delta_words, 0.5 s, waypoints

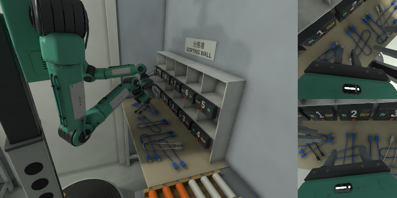R 11 454 894, 50 80 32, 50 2 -86, 70. L 23 458 1026, 35 88 -33, -58 -8 -81, 26. Base. Camera 605, 0 42 91, 100 -1 0

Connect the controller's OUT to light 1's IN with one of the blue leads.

R right 2 down 2 away 1 tipnear 6 cw 13 tipleft 10 L right 3 down 40 away 26 tipnear 1 cw 21 tipright 4 B500500500
